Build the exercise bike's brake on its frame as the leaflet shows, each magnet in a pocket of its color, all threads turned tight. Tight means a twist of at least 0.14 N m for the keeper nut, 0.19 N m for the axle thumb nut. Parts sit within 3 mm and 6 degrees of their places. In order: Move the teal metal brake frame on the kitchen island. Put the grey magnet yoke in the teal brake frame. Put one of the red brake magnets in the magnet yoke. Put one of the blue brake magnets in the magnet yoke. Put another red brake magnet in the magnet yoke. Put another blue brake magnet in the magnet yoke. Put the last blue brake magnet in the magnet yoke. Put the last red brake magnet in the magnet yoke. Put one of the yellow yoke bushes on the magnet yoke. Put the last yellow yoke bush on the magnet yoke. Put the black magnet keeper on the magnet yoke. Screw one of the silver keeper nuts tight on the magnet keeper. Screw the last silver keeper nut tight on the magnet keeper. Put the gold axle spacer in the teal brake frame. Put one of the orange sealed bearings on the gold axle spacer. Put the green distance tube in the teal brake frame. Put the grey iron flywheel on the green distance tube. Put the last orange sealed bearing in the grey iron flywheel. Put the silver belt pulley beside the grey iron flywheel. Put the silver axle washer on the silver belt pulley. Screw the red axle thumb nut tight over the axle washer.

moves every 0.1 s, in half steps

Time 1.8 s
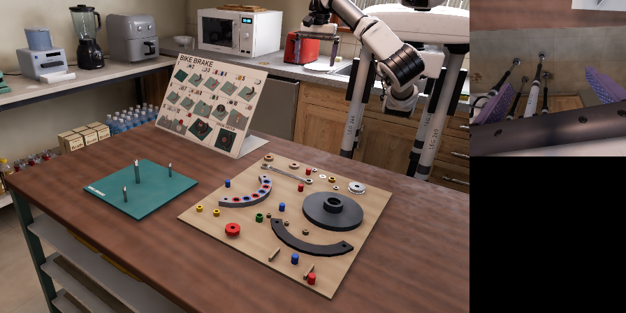C528 R569565547501600500409501540110e612549482

hold
R500496500
R500484500e500484500
R500468500e500468500
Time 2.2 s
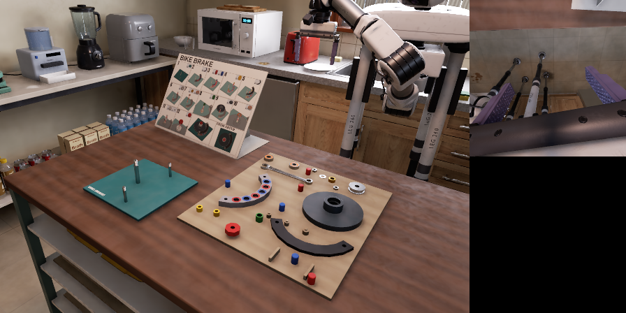C528 R569562547501600500409501540110e612548482

R500454500e500456500
R500446500e499452503
R500448500e499450503
R501452502e501452502
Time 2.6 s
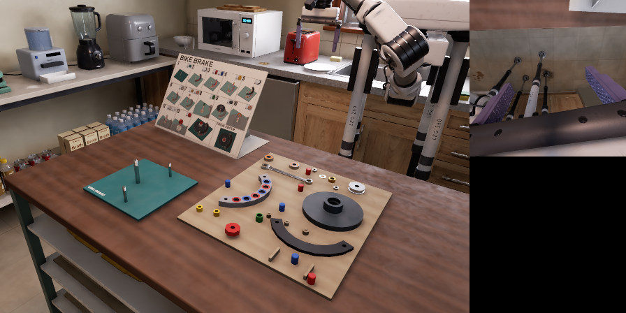C528 R569552547501600500409501540110e612538482

R500458500e500456500
R500458500e500458500
R500460500e500458500
R500460500e500458500
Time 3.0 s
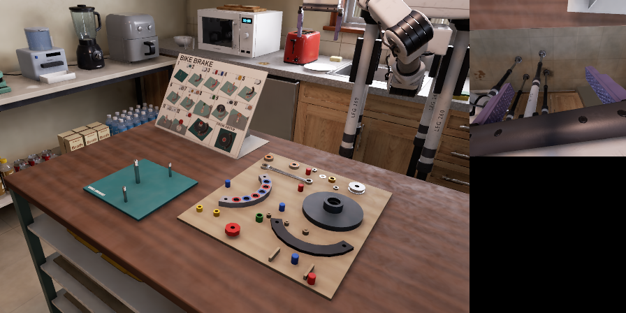C528 R569543547501600500408501540110e612529482

R500460500e499458498
R500468500e500462496
R500482500e500476496
hold
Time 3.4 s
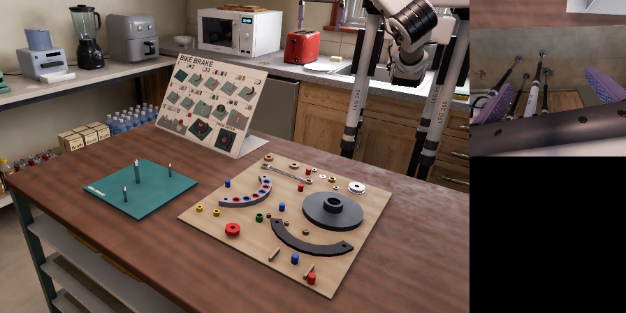C528 R569537548501600500408501540110e612522481

hold
hold
hold
R499500498
R499506487
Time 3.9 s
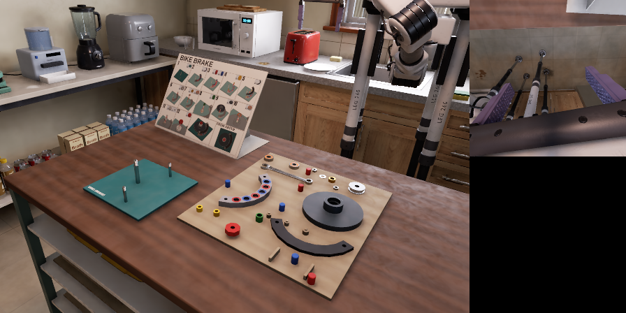C528 R569537547501600500409501540110e612522481

R495512469e518510485
R491522441498502501500e534516474
R487528414e549522462
R483536391498504501500e558530458
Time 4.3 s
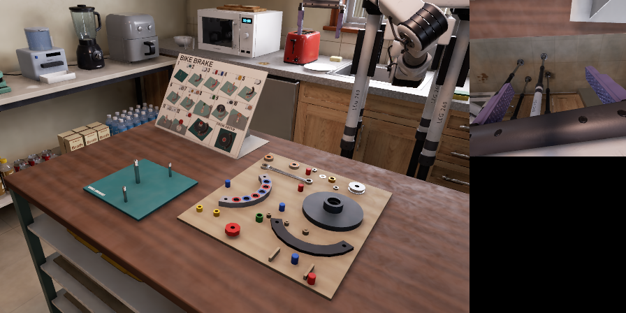C528 R567542536500600499409501541110e619525476

R481542377496504502500e565530459
R481546370496504502500e575518468
R480548369496504502500e580502479
R480552369496504502500e566512481
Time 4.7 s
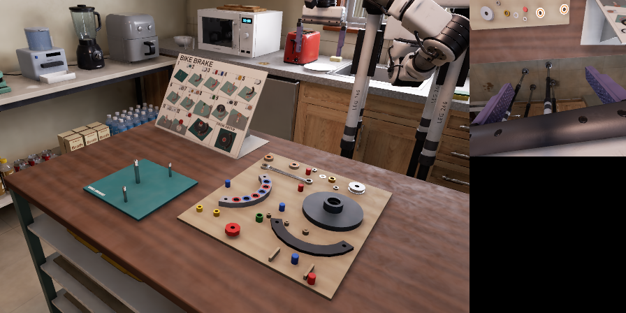C528 R563551510500600498410501544110e634530469

R478554369495502502500e544528480
R478554369495502502500e538518487
R478552369496504502500e530518489
R481544370497504503500e517524488
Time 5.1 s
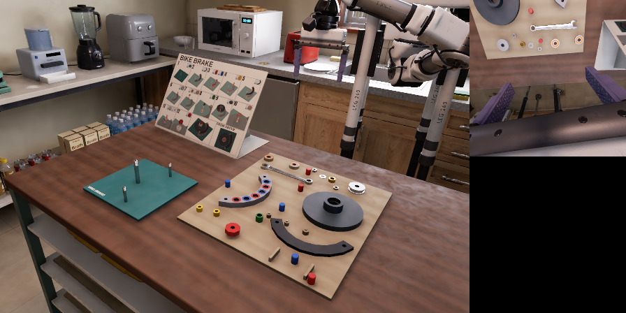C528 R558563482499600496411501546110e642534465

R478542369495504504500
R478536369495504502500
R479530371
R480526373496502502500
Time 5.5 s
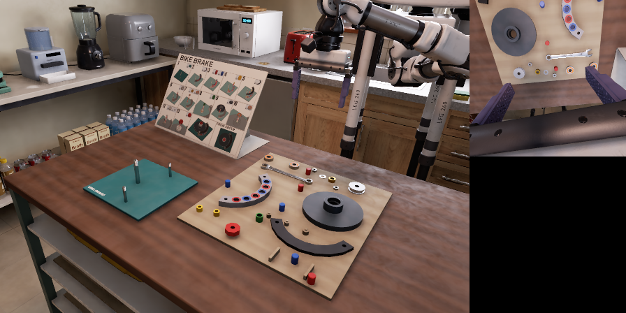C528 R553570455497600494413500549110e641540463

R480522378495504502500
R482516398
R485512423496502502500
R489508457
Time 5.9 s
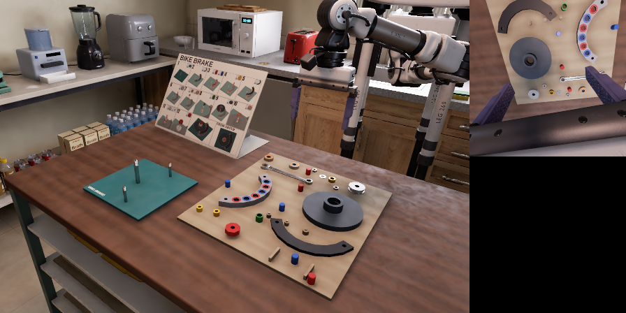C528 R550575434496600493414500550110e635543463

R493504479
hold
hold
hold
hold
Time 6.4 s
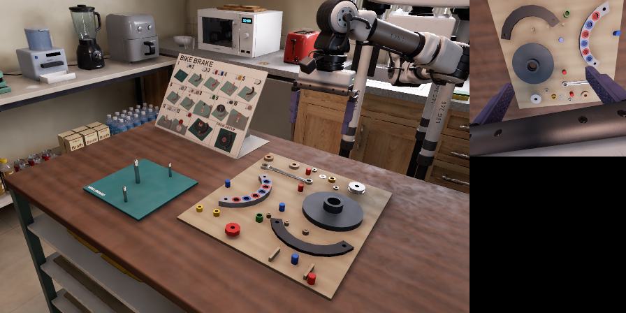C528 R549575431496600492414500551110e634543464

B501498499
B504491495
B508482489
R496502500 B511473484
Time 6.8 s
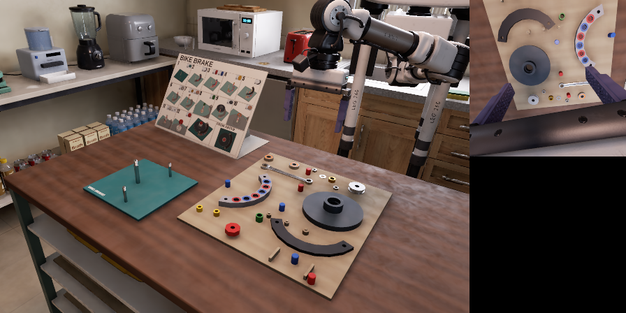C528 R544575433495600492414500552110e628543464

B514467481
B515464480
B515465480
B513469482
